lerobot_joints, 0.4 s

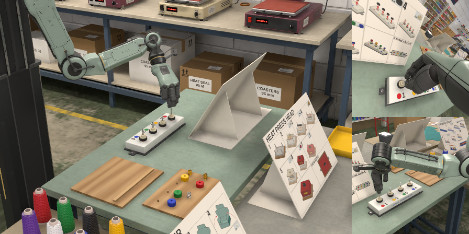R joints -56 12 93 -38 -100 78, 451 338 113, 0 0 -100, 87 -50 0, 4, tips 20 43 148, 31 64 150, 8 68 149, -13 49 71. Torso joints 836. Base. Camera 1587 -1248 988, -52 74 -43, 82 57 -2
{"j1.pos": -56.4, "j2.pos": 11.8, "j3.pos": 93.2, "j4.pos": -37.6, "j5.pos": -99.7, "j6.pos": 78.2, "grip.pos": 3, "thumb_x.pos": 19.6, "thumb_y.pos": 43.0, "thumb_z.pos": 148.2, "index_x.pos": 30.6, "index_y.pos": 64.4, "index_z.pos": 149.5, "middle_x.pos": 8.3, "middle_y.pos": 67.5, "middle_z.pos": 149.4, "ring_x.pos": -13.4, "ring_y.pos": 49.4, "ring_z.pos": 71.5, "t1.pos": 836.1, "forward.pos": 0.0, "left.pos": 0.0, "turn_left.pos": 0.0}

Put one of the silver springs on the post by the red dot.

{"j1.pos": -56.1, "j2.pos": 11.9, "j3.pos": 92.2, "j4.pos": -37.5, "j5.pos": -98.9, "j6.pos": 78.4, "grip.pos": 0, "thumb_x.pos": 19.7, "thumb_y.pos": 47.0, "thumb_z.pos": 146.9, "index_x.pos": 30.5, "index_y.pos": 61.8, "index_z.pos": 148.9, "middle_x.pos": 8.2, "middle_y.pos": 65.1, "middle_z.pos": 148.3, "ring_x.pos": -13.3, "ring_y.pos": 48.9, "ring_z.pos": 72.0, "t1.pos": 836.1, "forward.pos": 0.1, "left.pos": 0.0, "turn_left.pos": 0.0}
